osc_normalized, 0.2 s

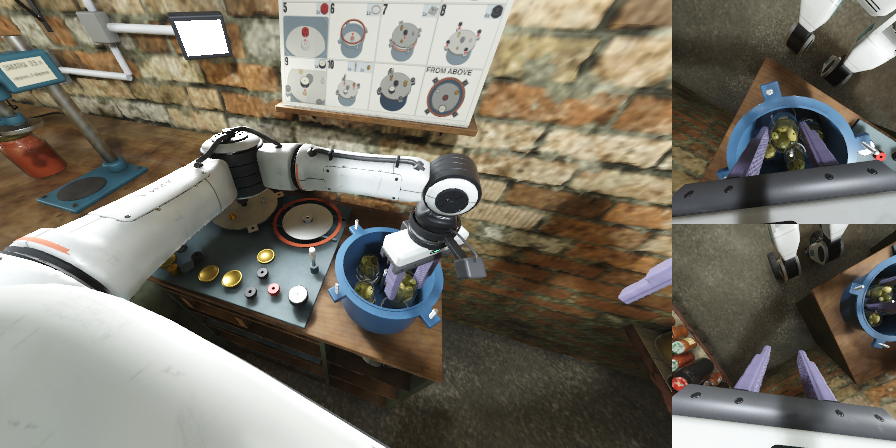R 422 -291 287, 0 0 -100, 51 86 0, 50. L 412 2 138, 0 0 -100, -73 69 0, 57. Base. Head 25 46. Camera 143 34 565, 63 29 -72, 42 -91 0

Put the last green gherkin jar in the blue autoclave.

[0.000, 0.000, 0.000, 0.000, 0.000, 0.000, 0.22, 0.000, -0.012, -0.195, 0.000, 0.000, 0.000, 0.31, 0.000, 0.000, 0.000, 0.000, 0.000]
